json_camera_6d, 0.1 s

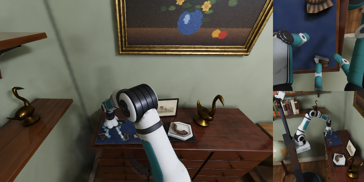R -177 302 854, 0 83 56, -87 28 -41, 73, tips 0 -45 147, 113 -37 129, 26 36 147, -26 36 147, -113 -37 129. Base. Camera 813, 0 -83 -56
{"arm": {"position": [-0.177, 0.302, 0.854], "rotation": [0.495, 0.486, -0.720, -0.869, 0.281, -0.407], "gripper": 0.073, "thumb": [0.000, -0.045, 0.147], "index": [0.113, -0.037, 0.129], "middle": [0.026, 0.036, 0.147], "ring": [-0.026, 0.036, 0.147], "little": [-0.113, -0.037, 0.129]}, "base": [0.000, 0.000, 0.000]}

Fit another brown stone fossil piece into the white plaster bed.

{"arm": {"position": [-0.228, 0.311, 0.859], "rotation": [0.658, 0.423, -0.622, -0.753, 0.369, -0.545], "gripper": 0.073, "thumb": [0.000, -0.044, 0.147], "index": [0.113, -0.037, 0.129], "middle": [0.026, 0.036, 0.147], "ring": [-0.026, 0.035, 0.147], "little": [-0.112, -0.037, 0.130]}, "base": [0.000, 0.000, 0.000]}
